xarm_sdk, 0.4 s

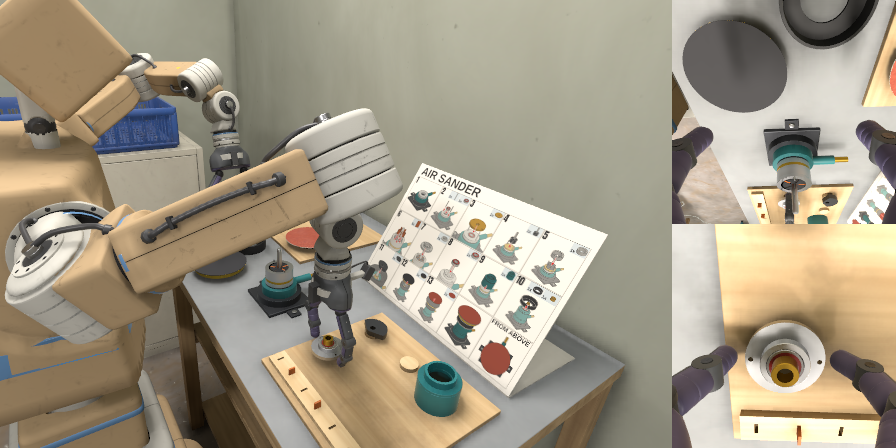R 378 -243 31, 0 0 -100, -1 -100 0, 68, tips 0 -42 146, 0 42 147. L 381 154 137, 0 -34 -94, 100 -1 0, 106, tips 0 61 146, 0 -61 147. Base. Camera 39 -721 524, 53 74 -41, 83 -56 5
right.set_servo_cartesian([378.2, -243.3, 31.2, -179.8, 0.1, -0.5])
right.set_gripper_position(457)
right.move_thumb(0.0, -42.5, 146.1)
right.move_index(0.0, 41.9, 146.5)
left.set_servo_cartesian([381.1, 154.3, 136.9, -180.0, 19.9, 89.6])
left.set_gripper_position(711)
left.move_thumb(0.0, 61.3, 146.3)
left.move_index(0.0, -60.8, 146.9)
base.move(0.0, 0.0, 0.0)

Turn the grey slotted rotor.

right.set_servo_cartesian([377.9, -242.0, 64.7, -179.8, 0.1, -0.5])
right.set_gripper_position(334)
right.move_thumb(0.0, -30.6, 146.1)
right.move_index(0.0, 30.1, 146.5)
left.set_servo_cartesian([381.1, 154.2, 136.9, -180.0, 20.0, 89.6])
left.set_gripper_position(713)
left.move_thumb(0.0, 61.9, 146.3)
left.move_index(0.0, -61.2, 146.9)
base.move(0.1, 0.1, 0.0)
